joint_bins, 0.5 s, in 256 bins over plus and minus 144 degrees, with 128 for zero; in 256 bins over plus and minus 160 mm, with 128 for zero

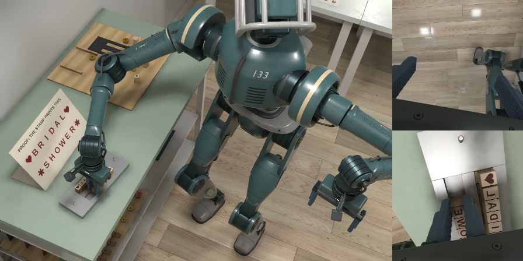R joints 62 37 -72 76 -115 80 30, 554 -237 39, 11 1 -99, 11 -99 0, 17. L joints -40 84 67 120 100 -115 27, 296 433 302, 0 0 -100, 0 -100 0, 110. Torso joints 380. Base. Camera 1044 499 1456, -50 -35 -79, -63 78 5

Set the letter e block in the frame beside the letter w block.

128 128 128 128 128 128 128 72 128 128 128 128 128 128 128 255 128 128 128 128
